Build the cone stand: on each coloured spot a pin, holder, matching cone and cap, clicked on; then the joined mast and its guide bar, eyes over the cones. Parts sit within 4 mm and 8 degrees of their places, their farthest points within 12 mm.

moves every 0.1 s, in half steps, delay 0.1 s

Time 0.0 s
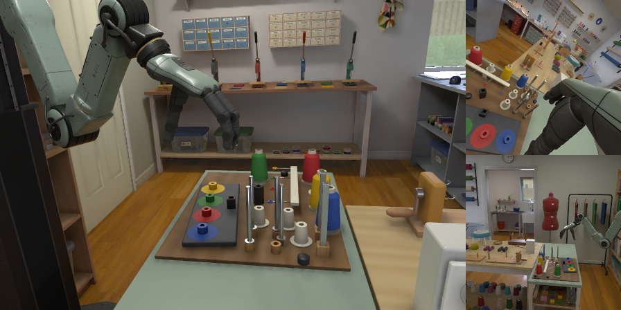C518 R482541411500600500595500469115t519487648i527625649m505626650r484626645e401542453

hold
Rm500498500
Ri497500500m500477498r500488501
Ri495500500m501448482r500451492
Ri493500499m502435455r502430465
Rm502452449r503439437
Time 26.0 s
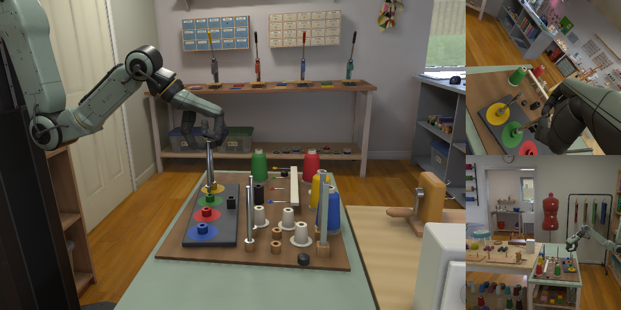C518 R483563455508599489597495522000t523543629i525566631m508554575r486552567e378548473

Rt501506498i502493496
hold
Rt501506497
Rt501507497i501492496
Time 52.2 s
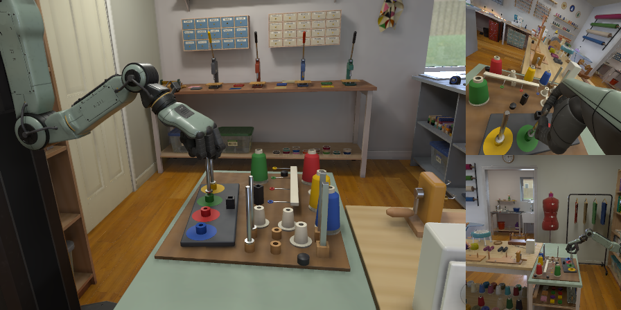C518 R481569455516598514583495445000t523544628i525568630m509553579r486551570e367549476

Rt500499500i500501500
hold
Rt500499500i500501500
Rt500498500i500501500
Rt500496500i499503500
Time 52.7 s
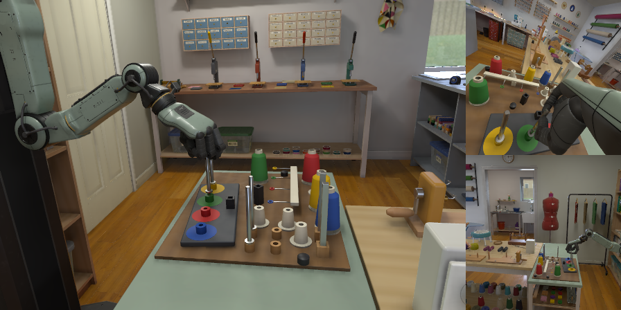C518 R481569455516598514583495445000t523543628i525569630m509553581r487551572e367549476

Rt500492500i499508500m500499503r500499502
Rt500490502i499511500m500499506r500498505
Rt500492501i499509500m499499506r500499506
Rm499500505r500499505
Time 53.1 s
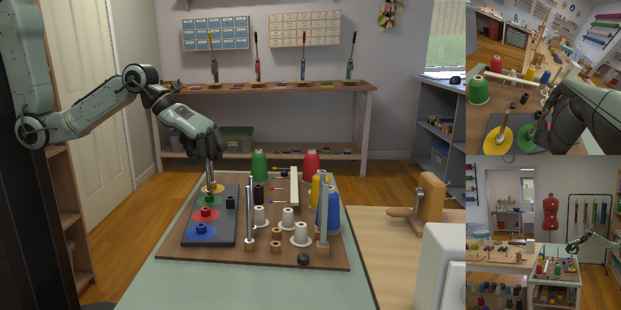C518 R481569455516598514583495445010t523535628i524577630m509552584r487549574e367549476

hold
R500500500m500500502r500499502
R497508499493502500500r500500501
R496520501487502502500
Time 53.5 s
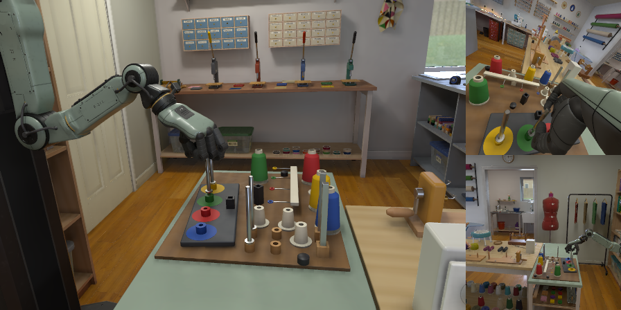C518 R481569455516598514583495445017t523531629i523582630m508552588r487548579e367549476

R493532500480502502500
R492540498472502502500
R493542500475502503500
R497536499481502501500
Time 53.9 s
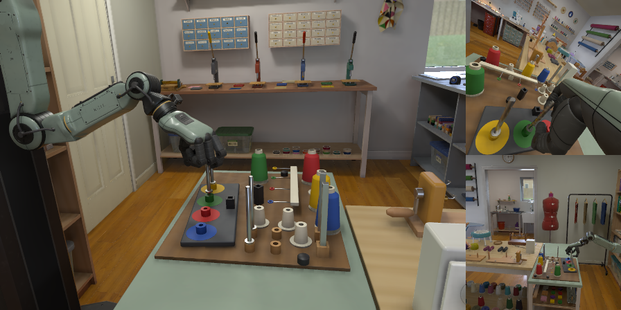C518 R479576454514599499582487445017t523531629i523582630m508552589r487548580e362548476

R499534498
R499534498497500499500
R499532498
R499534498
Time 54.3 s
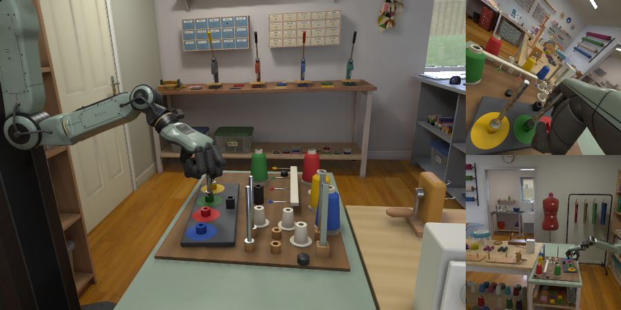C518 R479583453515598490582482445017t523531629i523582630m508552589r487548580e359548476

R499534498
R497538499
hold
hold
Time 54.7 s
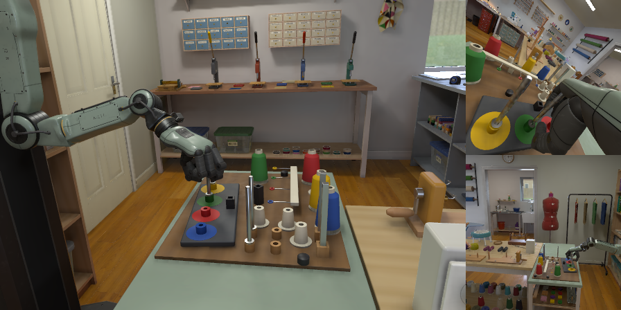C518 R480584453517598490581480445017t523531629i523582630m508552589r487548580e359548476

R496520498
R494500499
R499464498
R505424497
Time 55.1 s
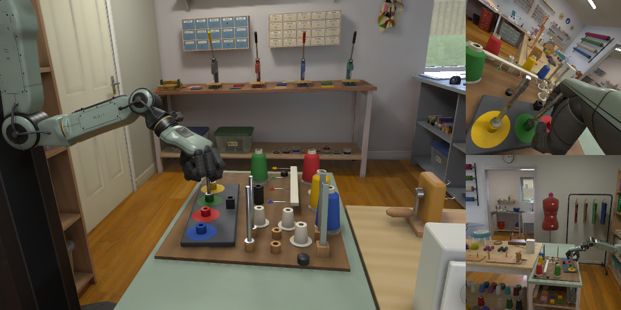C518 R479584453515598491582482445017t523531629i523582630m508552589r487548580e359548476

R510400486501496502500
R518402473501492502500
R535418452502488503500
R548438433502484506500
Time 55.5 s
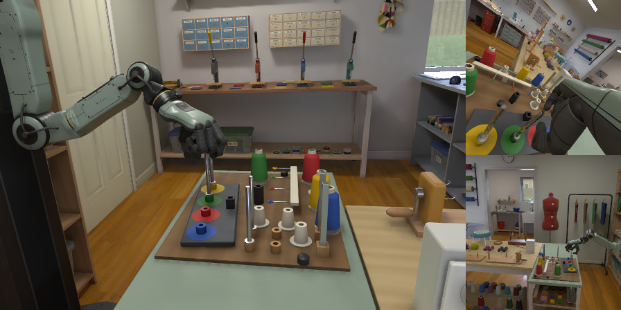C518 R481565450515599491583483448017t523531629i523582630m508552589r487548580e367549476

R558462419502480506500
R561482412503478505500
R561494409503478505500
R559498413501478504500
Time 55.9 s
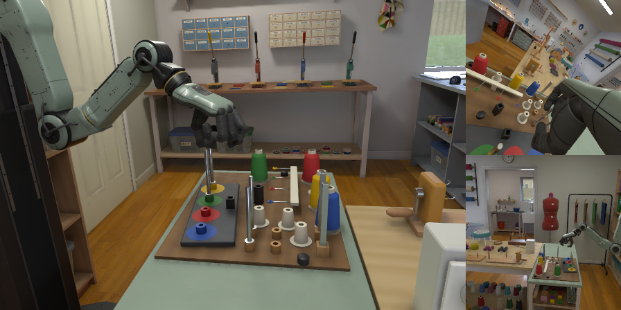C518 R493556434511599495591488460017t523531629i523582630m508552589r487548580e388547469

R555506421501480504500
R548514433501484504500
R531526457501490502500
R514532481
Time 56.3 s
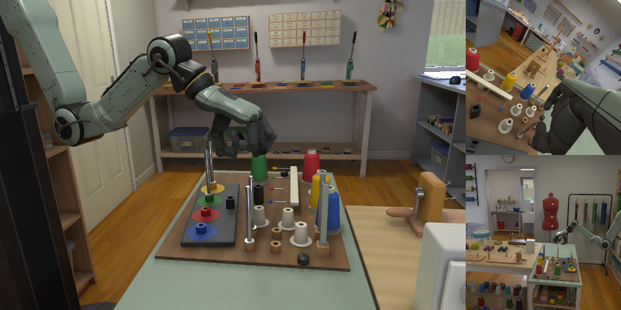C518 R506557417507600498596493475017t523531629i523582630m508552589r487548580e404541457

R503524498499500498500
R499512503
R499506503
R500504500
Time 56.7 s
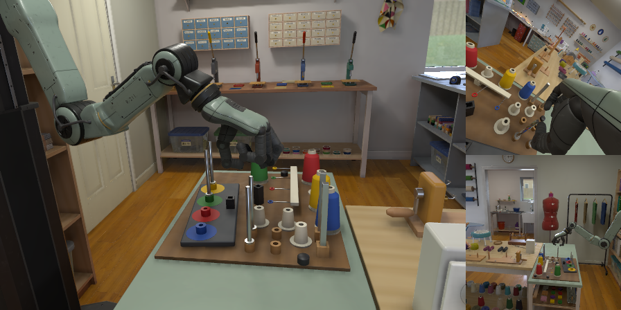C518 R508562415507600498597492476017t523531629i523582630m508552589r487548580e404541456

hold
hold
hold
R500516500t500502500i500499500
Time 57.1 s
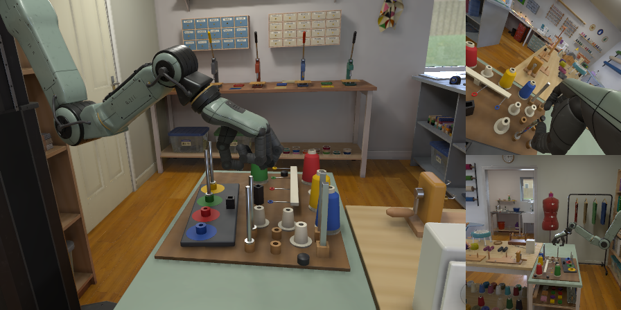C518 R508562415508600498597492476017t523531629i523582630m508552589r487548580e404541457

R500530500500498500500t499505500i500495501
R498538501
R498538501i500496500
R500528500t500498499i500499499
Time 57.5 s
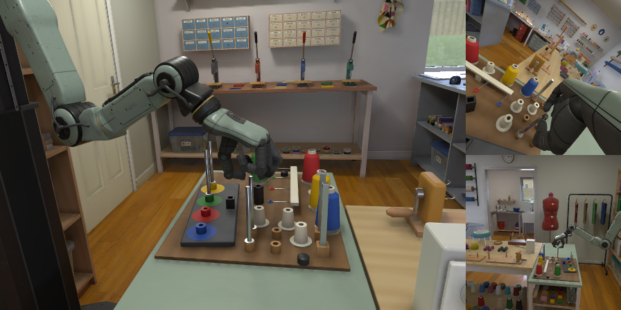C518 R507569415507600498597493477010t522535629i523578631m508552589r487548580e402542457

R500516500t501501499i501497498m500500498r500500498
Rt500499500i500499500m500500501r500500501
Rt500499500i500499500r500500501
Rt500501500i500497500m500500499r500500499
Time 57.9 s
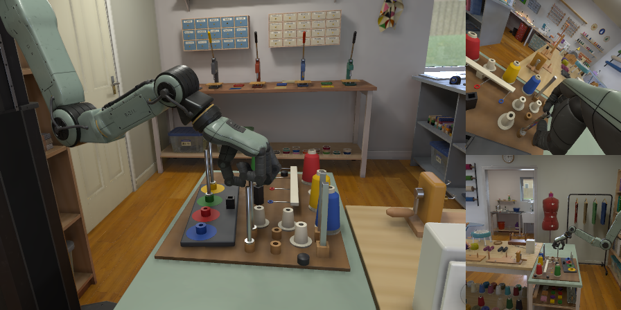C518 R507572415508600498597492477009t522535628i524576630m508552589r487548579e401542458

R500500500t500500501i500499500m500501500r499500500
Rt500502499i500498499m500501499r500500499
Rt500502500i500498500m500500502r500500501
Rt500505500i500496501m500500501
hold
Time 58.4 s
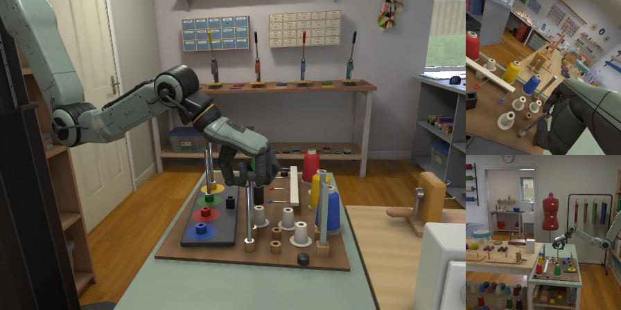C518 R507572415508600498597492477007t522537628i524573630m508552589r486548579e401542458

Ri501495500
Rt500502500i501495500
Rt500503500i501495500
Rt500503500i500495500
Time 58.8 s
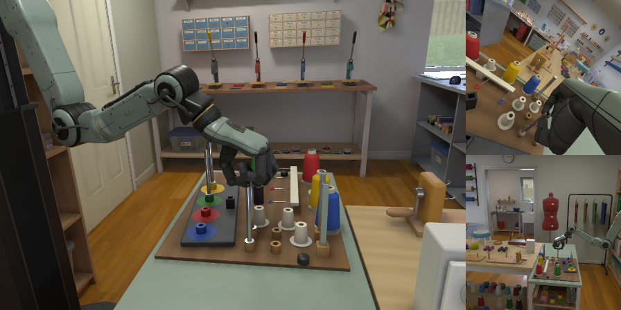C518 R507572415508600498597492477000t522541629i525568631m508552589r486549580e401542458

Rt500500499i500499499
Rt500503498i500497497m500500498r500500498
Rt501505497i501495496m500500496r500500496
Rt501506497
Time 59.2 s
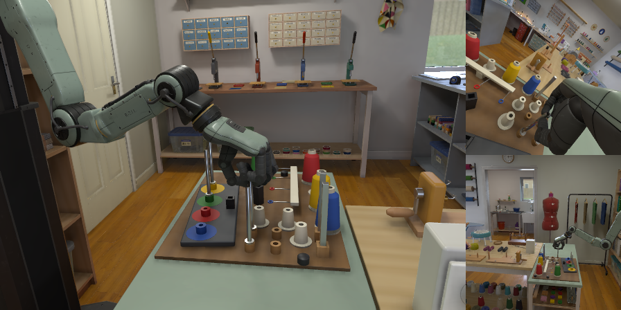C518 R507572415508600498597492477000t522541628i525566630m508552588r486549579e401542458

Rt501507498i501494498m500500496r500500496
Rt501506498m500500496r500500497
Rm500500496r500500497
Ri501494497m500500496r500501497
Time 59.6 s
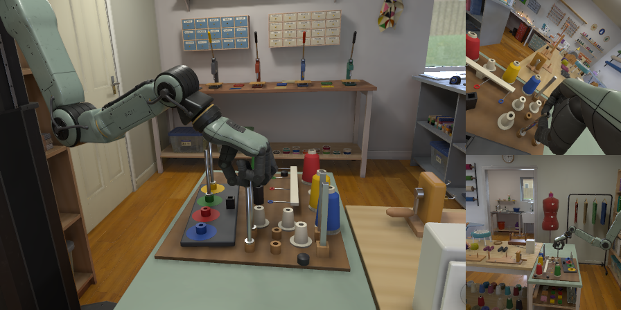C518 R507572415508600498597492477000t522542628i525566631m508553583r486549574e401542458

Rm500500496r500501497
R500496500
R500482500m500500497r500501497
R495466503
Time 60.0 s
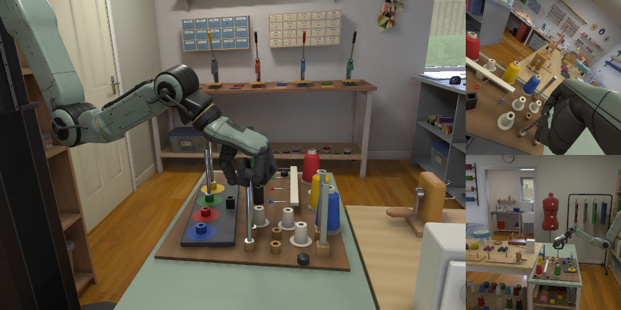C518 R507571415507600498597492477000t522542628i525566631m508553579r486550571e401542458

R475456520500496500500m500501498r500501498
R451458538500490500500m500501498r500501498
R430470553500488500500
R418482564500486500500
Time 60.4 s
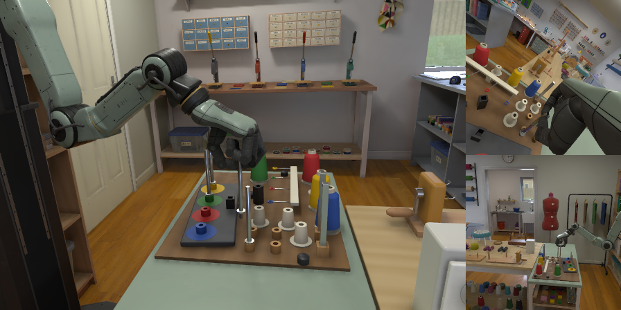C518 R500562420508600498598491481000t522542628i525566631m508554576r486551568e398544460

R419490563501484502500
R428494554501486502500
R448504541501490502500
R466514528501492502500
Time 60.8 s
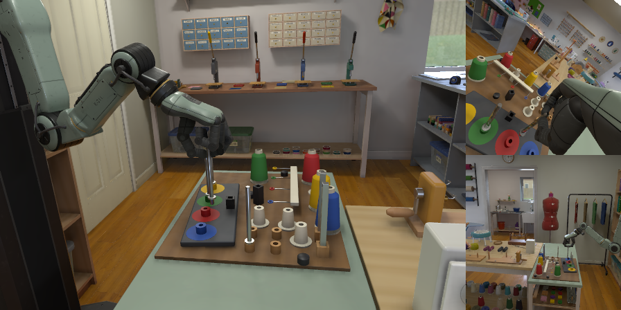C518 R483560432509600498599491491000t522542628i525566631m508554576r486551567e384547467

R485514513
R495510503
R500506500501500502500
hold
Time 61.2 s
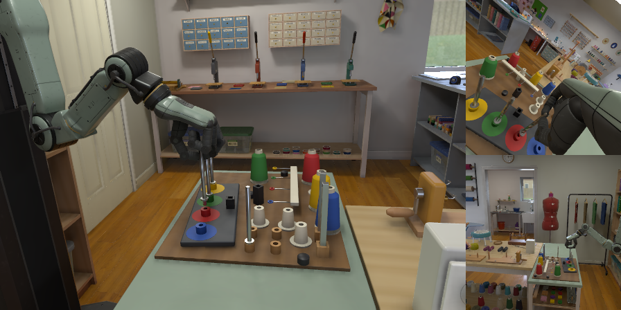C518 R480563435508600499599491494000t522542628i525566631m508554576r486551567e379548470

hold
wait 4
R500502500499500498500
R497506499
R497506499499500498500
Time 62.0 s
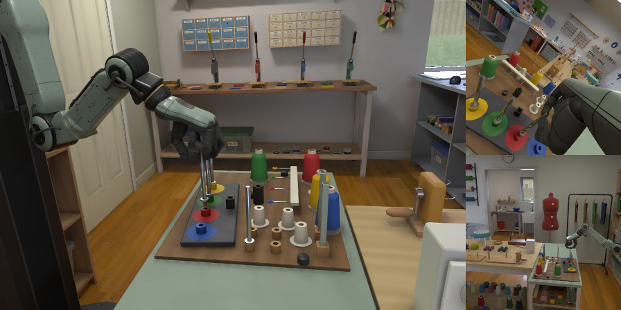C518 R480563435509600499599491494000t522542628i525566631m508554576r486551567e379548470

R500506500
R501510502
R500514500
R500512500
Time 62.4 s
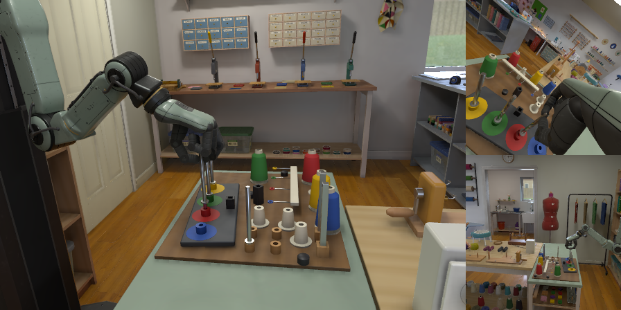C518 R480565435509600499599491494000t522542628i525566631m508554576r486551567e378548471

R500508500
R500506500
hold
hold
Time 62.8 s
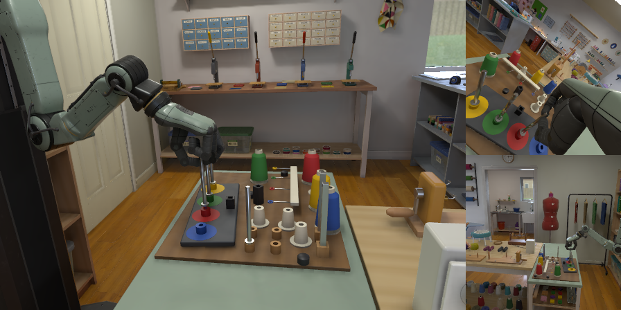C518 R480566435509600499599491494000t522542628i525566630m508554576r486551567e377548471

Rt501504498i501496498
Rt500501499i500498499
Rt500499500i500501500
hold
Rt500499500i500501500
Ri500501500
R500502500t500497500i499503500
Rt500493501i498510500m500499504r500499504
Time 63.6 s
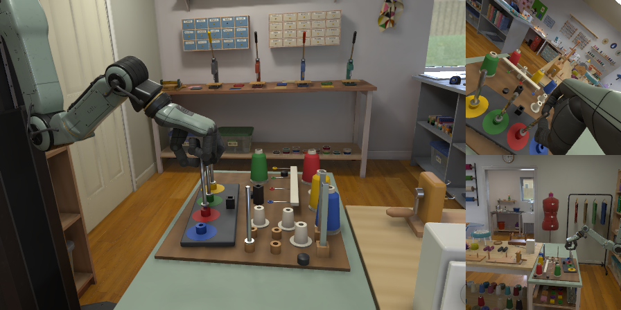C518 R480567435509600499599491494001t522540628i525568630m508554576r486551567e377548471

Rt500489501i498513500m500498508r500497507
Rt500490502i498511500m500498509r500497508
Rt500495500i499506500m500500507r500499507
Rt501500500m500501506r500500506
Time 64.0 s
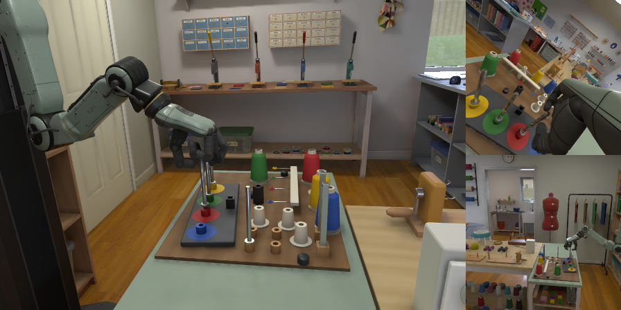C518 R480567435509600499599491494018t522529629i523581630m508551584r486548574e377549472

R500502500t500502499
R499514498501500497500m500500503
R495530496499500496500
R491546494499500491500m500500501
